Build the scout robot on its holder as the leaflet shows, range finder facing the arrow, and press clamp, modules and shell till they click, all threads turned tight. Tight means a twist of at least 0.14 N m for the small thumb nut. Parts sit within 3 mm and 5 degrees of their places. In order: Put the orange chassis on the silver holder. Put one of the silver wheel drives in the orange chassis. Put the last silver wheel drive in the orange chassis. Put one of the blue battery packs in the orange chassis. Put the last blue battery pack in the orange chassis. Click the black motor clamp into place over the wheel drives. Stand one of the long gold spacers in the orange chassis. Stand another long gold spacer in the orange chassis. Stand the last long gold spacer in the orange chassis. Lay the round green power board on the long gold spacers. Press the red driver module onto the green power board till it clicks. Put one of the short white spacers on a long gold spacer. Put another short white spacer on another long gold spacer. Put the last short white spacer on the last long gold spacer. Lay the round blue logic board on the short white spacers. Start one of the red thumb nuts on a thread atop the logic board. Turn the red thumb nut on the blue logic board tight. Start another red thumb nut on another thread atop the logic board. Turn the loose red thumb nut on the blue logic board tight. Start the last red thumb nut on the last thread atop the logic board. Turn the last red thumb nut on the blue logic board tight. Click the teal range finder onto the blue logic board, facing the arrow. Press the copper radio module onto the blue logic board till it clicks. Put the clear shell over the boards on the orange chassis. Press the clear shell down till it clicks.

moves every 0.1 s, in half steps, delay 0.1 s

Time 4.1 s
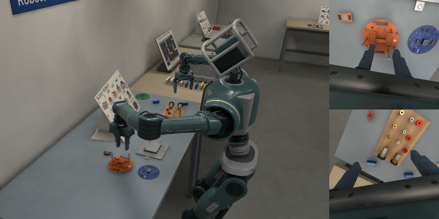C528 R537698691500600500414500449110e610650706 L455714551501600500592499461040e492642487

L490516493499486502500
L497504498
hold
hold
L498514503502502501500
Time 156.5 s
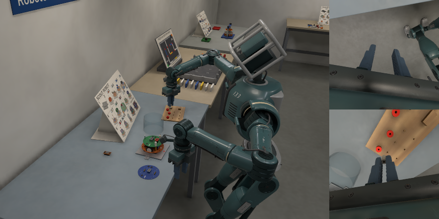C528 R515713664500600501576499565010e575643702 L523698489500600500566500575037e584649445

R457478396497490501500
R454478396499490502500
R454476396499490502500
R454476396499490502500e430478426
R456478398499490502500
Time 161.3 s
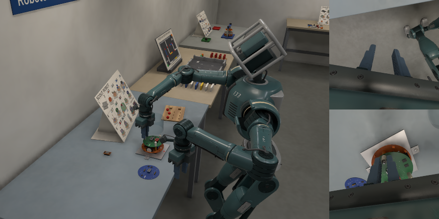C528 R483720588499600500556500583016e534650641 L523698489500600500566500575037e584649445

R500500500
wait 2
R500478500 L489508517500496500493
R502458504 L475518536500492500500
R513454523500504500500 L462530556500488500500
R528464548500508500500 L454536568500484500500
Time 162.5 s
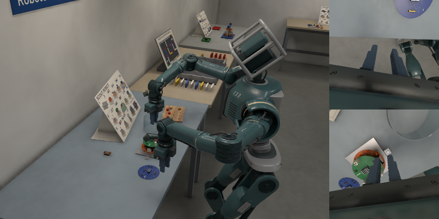C528 R497708611499600500565501576016e543639669 L505712516501600499549500587030e554642461

R558486595499514497500 L445540577502482501500
R557486597501514498500 L447538575502482501500
R557486597501512498500 L450534570499484502500
R558484595500512500500 L461528558499488502500
R558486595500512500500 L472520541501490503500
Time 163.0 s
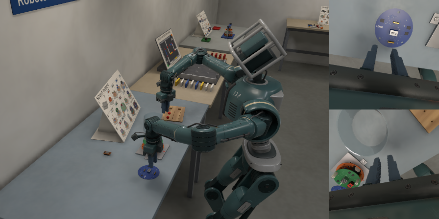C528 R512704636499600500573501568016e562638692 L492721535501600499535500594030e538646479

R557486594501514498500e587502564 L485510521
R557486594501514496500 L494502505
R557484594499512497500
R557484597501512498500
R557484594501512498500
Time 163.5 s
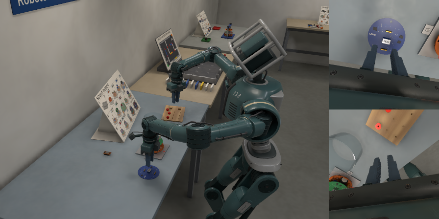C528 R527700661500600499581500559016e587642707 L490723538500600500533500594030e536646481

R553486589501512498500
R544490574501510498500
R532492556501508498500
R516496530
hold
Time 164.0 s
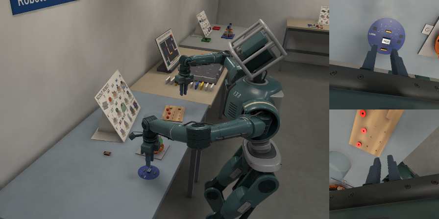C528 R537698678500600499585500552016e604649712 L490723538500600500533500594030e536646481

R500500500
hold
L500504500
L498520503e493504510
L498538506501502498500e491512513
L500550507
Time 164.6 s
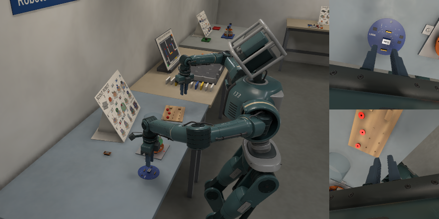C528 R537698678501600500585499552016e604649712 L490725538500600500533500594030e535647483

L499552504
L498544503
L499534502
L500518500
L500506500
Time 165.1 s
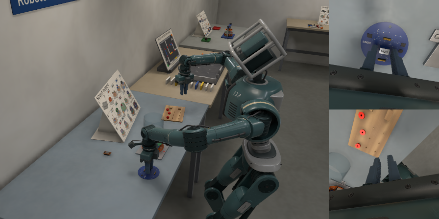C528 R537698678501600500585499552016e604649712 L490736539501600500534499594030e534653485

hold
hold
L500500500500500500470
hold
hold
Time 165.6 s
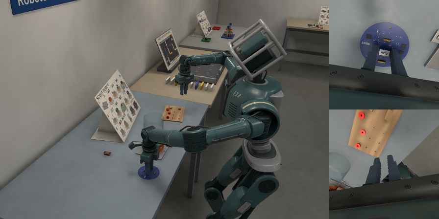C528 R537698678501600500585499552016e604649712 L490737539500600500534499594022e534653485

hold
L500496500
L500480500
L500462500
L499450502
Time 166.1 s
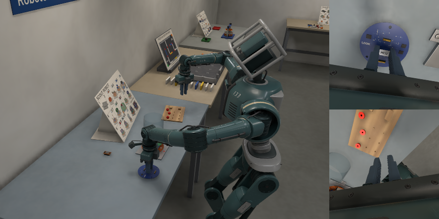C528 R537698678501600500585499552016e604649712 L490733539500600501534499594021e534651484

L500448500
L500448500
L501448503
L499444509
L501444520
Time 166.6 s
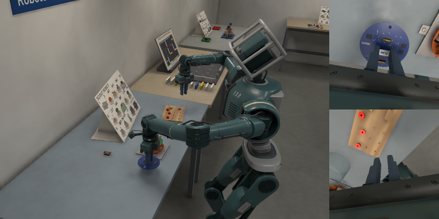C528 R537698678501600500585499552016e604649712 L490719540500600501534499594021e536645483

L502452543
L504462568498500499500e479478549
L505478588e473478569
L506488598e472486577
L505492603e474500577
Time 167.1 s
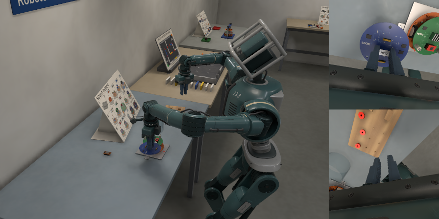C528 R537698678501600500585499552016e604649712 L491710558501600500534500594021e531640496

L507492604e477500584
L506494601e483502582
L505496593
L504510568
L503522538
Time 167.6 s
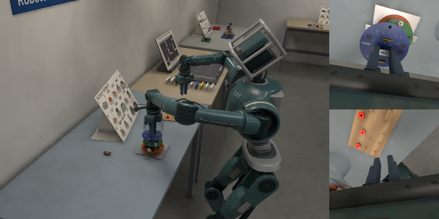C528 R537698678501600500585499552016e604649712 L493710582501600500534500594021e526641516

L500520514502498501500
hold
hold
hold
L502506504
L503512509500502500500
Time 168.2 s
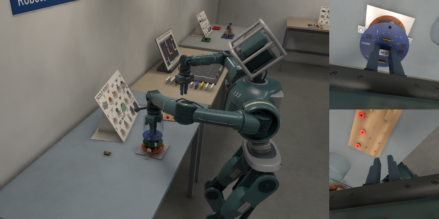C528 R537698678501600500585499552016e604649712 L493712584501600500533499594021e526643518

L503510509
hold
hold
hold
L500502500
L500504500
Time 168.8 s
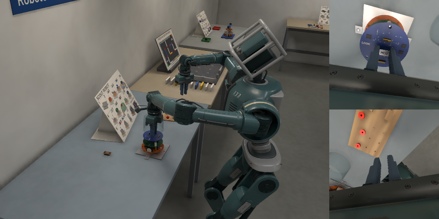C528 R537698678501600500585499552016e604649712 L493714585501600500534499594021e526643519

L500508500
L500512500
L500514500
L500514500
hold
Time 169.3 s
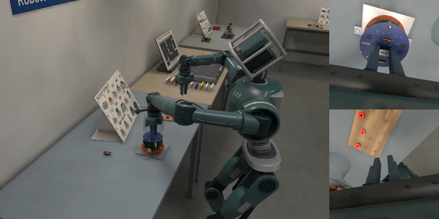C528 R537698678501600500585499552016e604649712 L493717586501600500534499594021e526645519

hold
L500502500498500499510
L501502498498500499506
hold
L500500500
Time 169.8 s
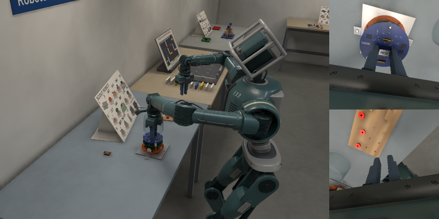C528 R537698678501600500585499552016e604649712 L494717585501600500534500594027e526645520

hold
hold
hold
R492506497500482500511 L500480500
R485512494500460500500 L502462494
R480520491500440500500 L509460470500494500500
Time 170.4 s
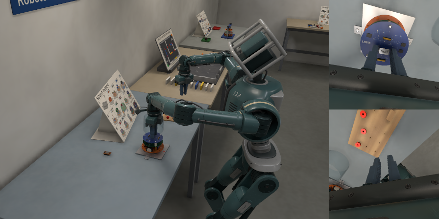C528 R535699677501600500577499563016e602648712 L494713585501600500534500594027e526643519

R476524489499426502500 L519470440500490500500
R473526486499416502500e473486494 L526478416500486500500
R471526485500414500500e470486494 L529482404500484500500
R471524485502414501500e467492492 L531486400500482500500
R473528486500412500500e465496491 L533488399500482500500
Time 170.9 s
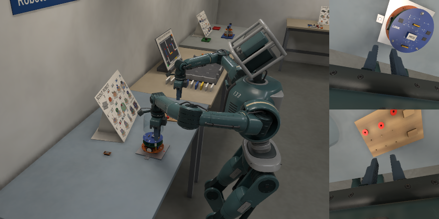C528 R528706674501600500516500599027e594646710 L500707564500600500522500598027e531637497

R472528488500412500500 L533488399500482500500
R472528488499414502500 L533488399498482499500
R470528487499414502500 L533488399498482499500
R471526485500414500500 L531488400498484499500e562496416
R471526485500414500500 L531488400500484500500e568498421
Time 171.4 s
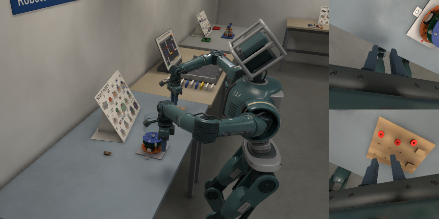C528 R521713670500600500441500581027e585646707 L508704538500600500506500600027e545636473

R473526486500414500500 L533486399500482500500
R473526489500416500500 L531486400498482499500
R473524489500422500500e469500486 L531488400498484499500
R478520490500436500500e476498489 L531488400498484499500
R486514493500454500500e484498492 L530488402500484500500
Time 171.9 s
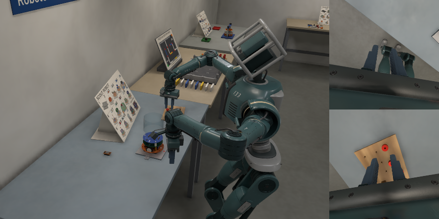C528 R514719667500600500402500522027e577646704 L516701511499600500490500600027e566640454

R493508495500474500500 L529488404500482500500
L529488408498484499500
L523490426498488499500
L517492446498490499500
L507496471
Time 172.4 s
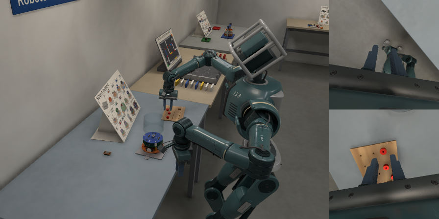C528 R513720667500600500401500511027e576646703 L523698490499600500477500597027e584648445

L502498489
hold
hold
R502518501
R502538501
R503550499497500501500
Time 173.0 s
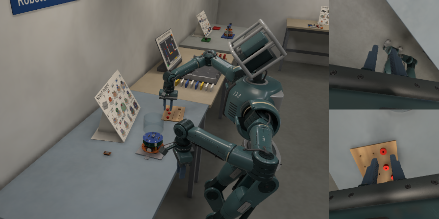C528 R513723667500600500401500511027e575647703 L523698488500600500477500597027e585649445

R503550499
R504544501
R502534501
R500518500502500501500
hold
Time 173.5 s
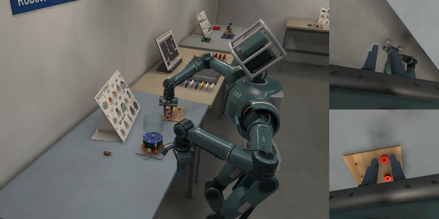C528 R514734667500600499401500511027e574651703 L523698489500600500477500597027e585649445

hold
hold
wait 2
R499498502
hold
hold
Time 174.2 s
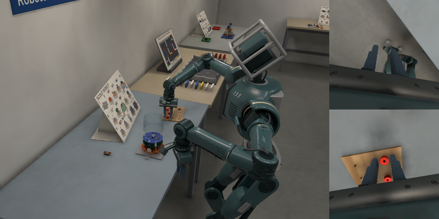C528 R514734667500600500401500511027e574651703 L523698489500600500477500597027e585649445

hold
R500500500500500500473
hold
hold
hold
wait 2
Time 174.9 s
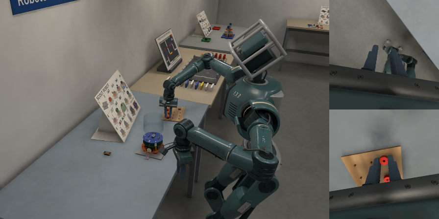C528 R514734667500600500401500511017e574651703 L523698489500600500477500597027e585649445

R500488500
R500468500
R500452500
R501448498
R499446497
R498444499
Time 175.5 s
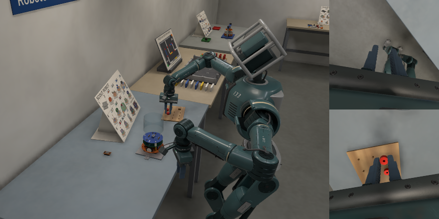C528 R514724667500600500401500511017e577648704 L523698489500600500477500597027e585649445

R497442491498494499500e501478498
R495440475500484500500e493470493
R492450448500466500500
R486468421500448500500
R482482403501436498500
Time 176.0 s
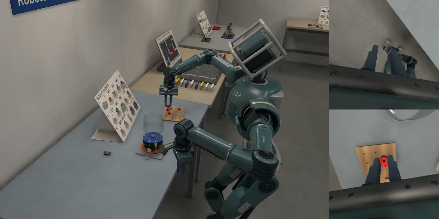C528 R512710659499600499400499494017e572642701 L523698489500600500477500597027e585649445

R480492394500432500500
R479494392500430500500
R481496390499430502500
R481494390499428502500e437490433
R481494390499428502500e440490428
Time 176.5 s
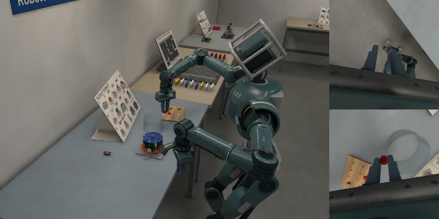C528 R507707631500600500423500436017e554640686 L523698489500600500477500597027e585649445

R482494391500428500500
R481496393500430500500
R481494393499430502500
R482494391499430502500
R481494390499428502500
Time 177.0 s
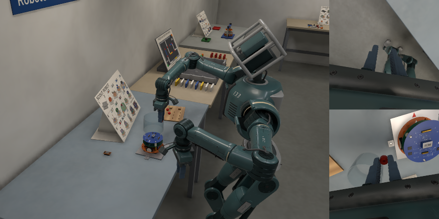C528 R503706603500600499478499402017e541640664 L523698489500600500477500597027e585649445

R479494392499428502500
R482500398500432500500
R484508409500440500500
R488524432499456502500
R493536461499474502500
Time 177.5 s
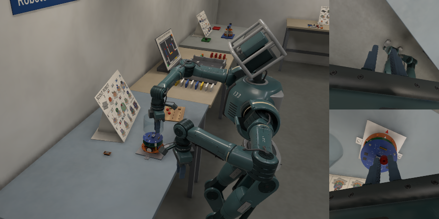C528 R498706577501600499536499407017e534645641 L523698488500600500477500597027e585649445

R498536489499490502500
R499520497
hold
hold
hold
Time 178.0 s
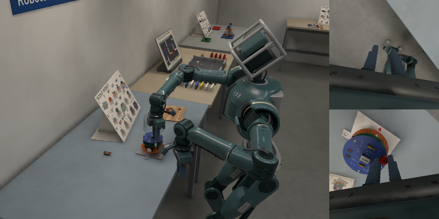C528 R497712573500600498543499410017e534648639 L523698488500600500477500597027e585649445

R499502502
R499504502
R499508502e499496497
R499510502
R500510500
R501510498500506500500
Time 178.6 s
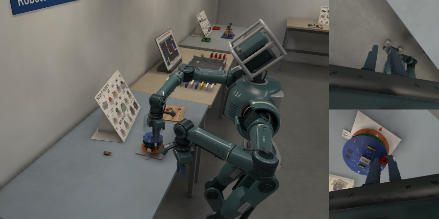C528 R497714574500600499543499410017e534648639 L523698489500600500477500597027e585648445

R500506500500544500500
R502502501498586499500
R501502503498610499500
R502502501499612497500
R502502501499612497500
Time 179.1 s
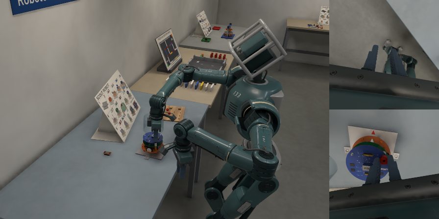C528 R497715574499600499483499402017e534647639 L523698488500600500477500597027e585648445

R502502501498612499500
R502502501498612499500e501486498
R502502501498612499500
R502502501498612499500
R500502500498614499500
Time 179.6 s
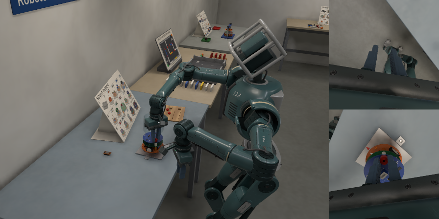C528 R497715574499600499407499462017e534644639 L523698488500600500477500597027e585648445

R500502500498614499500
R500502500498614499500
R500502500498612499500
R500502500497612498500e502484494
R500502500497614498500
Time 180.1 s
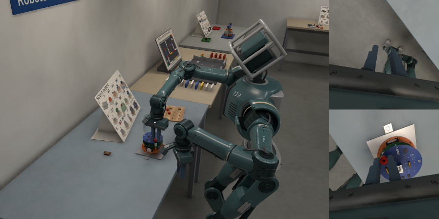C528 R498715574499600498420500560017e535641638 L523698488500600500477500597027e585649445

R500502500499614497500
R500502500499612497500
R498502499498612499500
R498502499498612499500
R498502499498614499500
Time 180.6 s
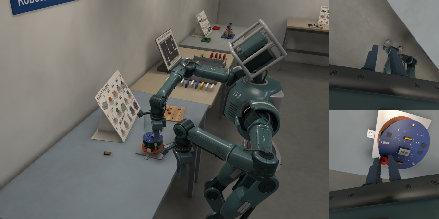C528 R498715574499600499509502600017e535638636 L523698488500600500477500597027e585649445

R497502501498614499500e503482488
R497502501498612499500
R497502501498612499500
R499502502498612499500
R499500502498614499500
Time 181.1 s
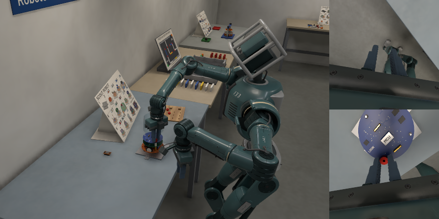C528 R498715573499600499590501544017e536633633 L523698488500600500477500597027e585649445

R499500502499606497500
R499500502499568497500
hold
hold
R499502502500500500500
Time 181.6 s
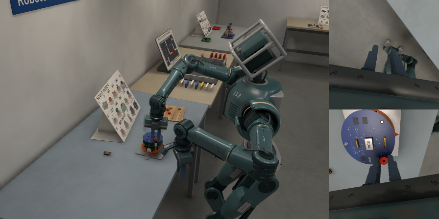C528 R497715573500600498599500485017e537631631 L523698488500600500477500597027e585649445

hold
hold
R499500502502454501510
R501500503502410501508
R499498502502390501500
R500498500502390501500
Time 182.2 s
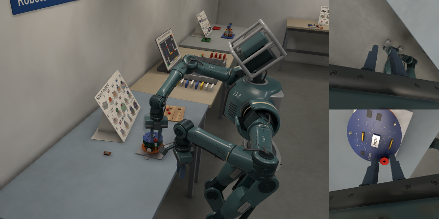C528 R497715574499600499594501535025e536634633 L523698489500600500477500597027e585649445

R501498498502388501500
R501500498502388501500
R500500500502388501500e499510509
R500500500501390503500
R500500500501390503500
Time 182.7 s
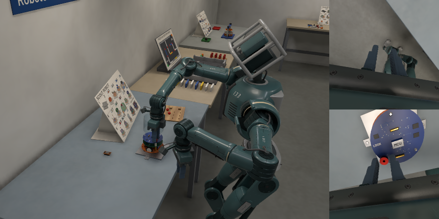C528 R497715574499600499521502598025e535637636 L523698489500600500477500597027e585649445

R500502500502390501500
R500500500502390501500
R500500500502390501500
R500500500502390501500
R500502500502390501500
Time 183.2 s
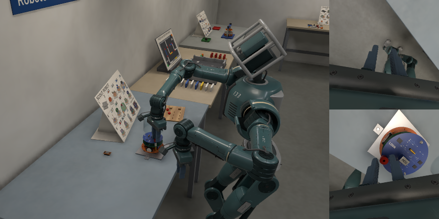C528 R497715574499600498429500570025e535641638 L523698489500600500477500597027e585649445

R500500500502390501500
R500500500502388501500
R501500498500390500500
R500500500500390500500e499506502
R500500500502390501500
